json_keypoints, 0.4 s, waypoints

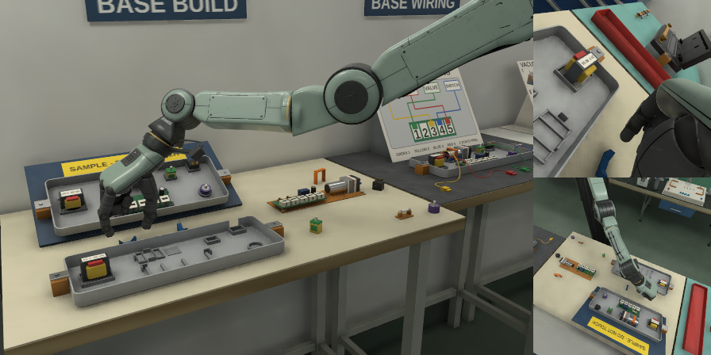R 793 334 44, 14 -1 -99, 39 92 4, 35, tips 19 19 148, 19 94 150, 8 53 90, -13 48 80. Base. Camera 45 917 439, 54 -78 -31, -83 -56 -2
{"arm": {"points": [776.4, 335.3, 162.6, 782.5, 308.6, 42.6, 803.8, 359.2, 45.0], "thumb": [19.1, 19.4, 148.5], "index": [19.3, 94.3, 149.9], "middle": [8.3, 52.8, 89.6], "ring": [-13.2, 48.2, 79.6]}, "base": [0.0, 0.0, 0.000]}

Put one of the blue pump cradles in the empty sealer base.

{"arm": {"points": [779.0, 339.4, 139.9, 787.3, 316.8, 20.1, 805.4, 359.7, 22.3], "thumb": [19.0, 24.5, 148.5], "index": [19.3, 86.3, 149.9], "middle": [8.4, 52.8, 89.7], "ring": [-13.3, 48.2, 79.7]}}
